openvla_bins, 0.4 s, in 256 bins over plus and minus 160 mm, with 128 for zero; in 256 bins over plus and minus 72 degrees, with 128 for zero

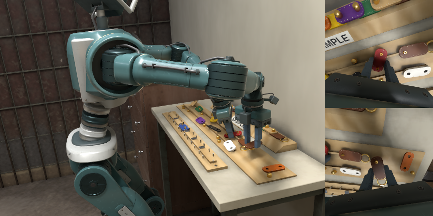R 302 115 969, 9 95 29, 55 19 -81, 31. L 275 98 1153, 34 88 33, -26 43 -86, 31. Base. Camera 1283, -9 -95 -29

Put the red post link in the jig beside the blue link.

99 129 135 125 100 119 0 124 111 125 129 130 129 0 128 128 128
